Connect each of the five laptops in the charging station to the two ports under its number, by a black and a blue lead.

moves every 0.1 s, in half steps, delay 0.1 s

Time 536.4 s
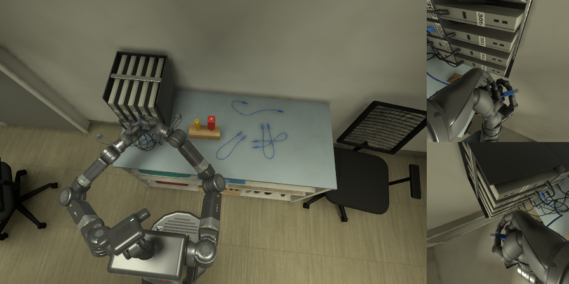C569 R409750375411456510472571565000t517536606i520556610m506544560r490542555l478542551e501795302 L413757372579448531492440420000t518458604i519438604m507457573r490460565l479461558e323798286

Lt499501502i499499504m500500502r500500501l500500501
Lt499498502i499501504
Lt499498501i499501503r500500501
Lt500497501i500502503
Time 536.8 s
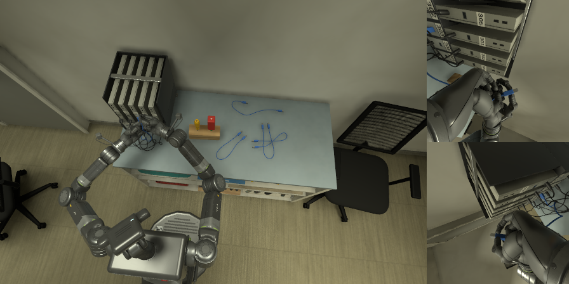C569 R409750375411456510472571565000t517536606i520556610m506544560r490542555l478542551e502795302 L413757372579448532492440420000t518459606i518438605m507457574r490460566l479461559e323798286

hold
hold
Lt500496500i500503502
hold
Lt500496500
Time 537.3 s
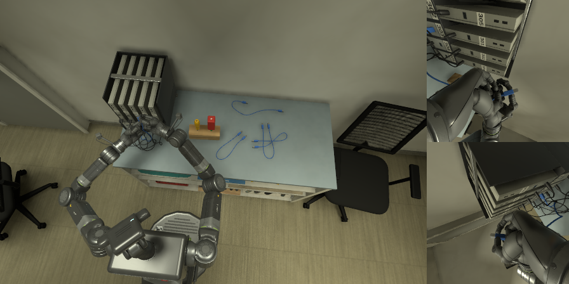C569 R409750375411456510472571565000t517536606i520556610m506544560r490542555l478542551e502795302 L413757372579448532493440420000t518457607i518439606m507457574r490460566l479461559e323798286

Lt500497500i500503502
Lt500497499
hold
Li500504501
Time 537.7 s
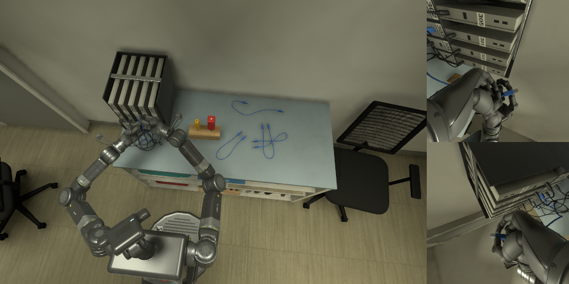C569 R409750375411456510472571565000t517536606i520556610m506544560r490542555l478542551e502795302 L413757372579448532493440420000t518454607i518440607m507457574r490460566l479461559e323798286

hold
hold
Lt500511499i500502502
Lt500519499i499495502
Lt500527499i498487502
